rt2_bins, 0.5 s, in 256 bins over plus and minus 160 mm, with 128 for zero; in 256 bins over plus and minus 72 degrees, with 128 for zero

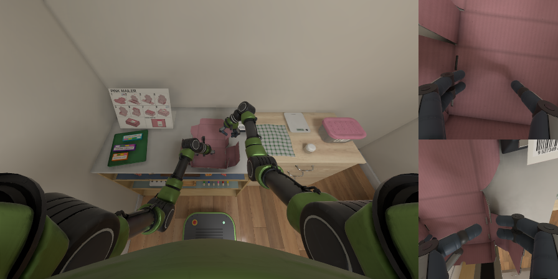R 634 -133 970, -13 1 -99, -9 -100 0, 21, tips 0 -18 127, 12 20 129, -12 20 129. L 542 34 893, 28 3 -96, -1 -100 -4, 80, tips 0 49 146, 12 -48 146, -12 -48 146. Base. Head 0 57. Camera 104 0 1753, 54 0 -84, 0 -100 0

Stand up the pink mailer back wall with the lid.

0 136 129 107 128 132 128 211 128 126 130 128 127 129 128 127 129 127 128 113 128 128 128 93 128 128 128 128 128 128 128 128 128 128 128 128 128 128
